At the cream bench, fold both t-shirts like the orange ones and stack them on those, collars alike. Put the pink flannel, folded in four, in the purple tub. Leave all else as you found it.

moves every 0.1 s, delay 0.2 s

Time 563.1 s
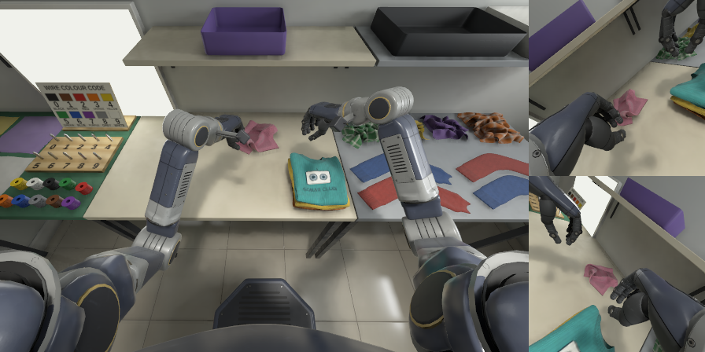C555 R535603364481597512445479581010t515534624i521559626m504560626r487560622l473562609e592605284 L480607359514597518474521406011t515466624i521441625m504440625r488440622l473438609e434619282 E500555

B517548500
B514541501
B511532500
B508523500
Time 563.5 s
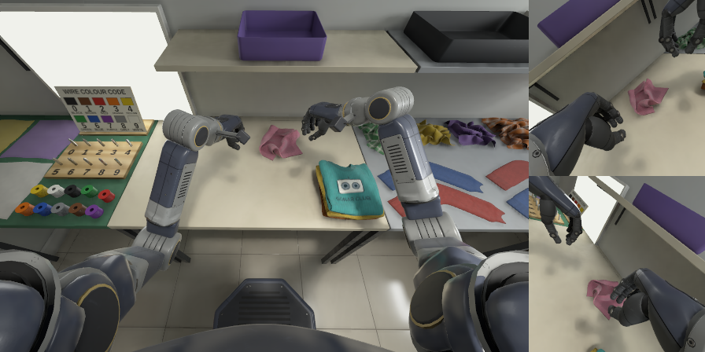C555 R535602364481597512445479581010t515534624i521559626m504560626r487560622l473562609e593605284 L480607359514597518474521406011t515466624i521441625m504440625r488440622l473438609e435619282 E500555

B504514500
hold
hold
hold
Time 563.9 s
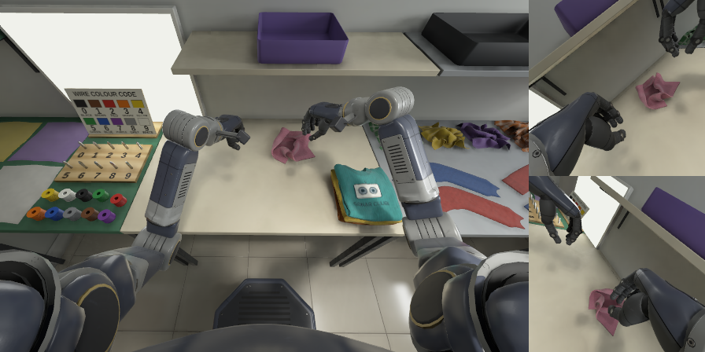C555 R535602363481597512445479581010t515534624i521559626m504560626r487560622l473562609e593605284 L480608359514597518474521406011t515466624i521441625m504440625r488440622l473438609e435619281 E500555

hold
hold
hold
hold
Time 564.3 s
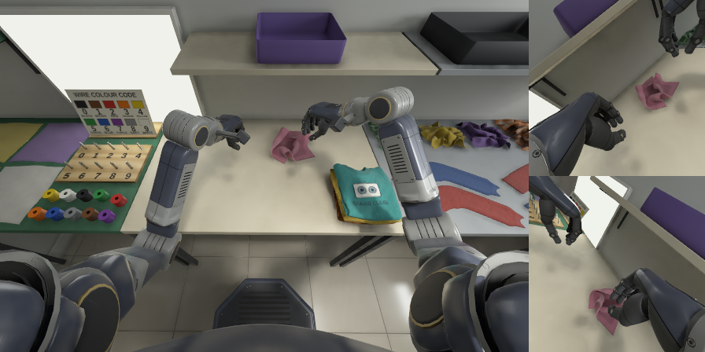C555 R535603364481597512445479581010t515534624i521559626m504560626r487560622l473562609e592605285 L479607359514597518474521406011t515466624i521441625m504440625r488440622l473438609e433619282 E500555

hold
R501505500500499500500 L503504500
R502511501500498499500 L506510502499500500500
R503518503499497499500 L509516504498500501500
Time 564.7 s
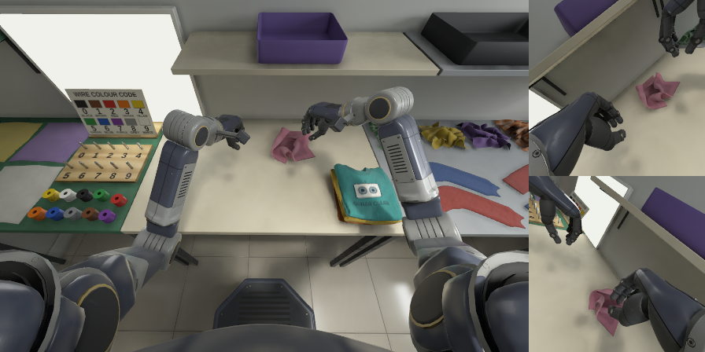C555 R535602364481597512445479581010t515534624i521559626m504560626r487560622l473562609e592605284 L480607359514597518474521406011t515466624i521441625m504440625r488440622l473438609e434619282 E500555

R504523506499496498500 L512519506
R504527508499496498500 L516523508498500501500
R505529510498495497500 L518526511498500502500
R505530513498495497500 L519526513498500502500
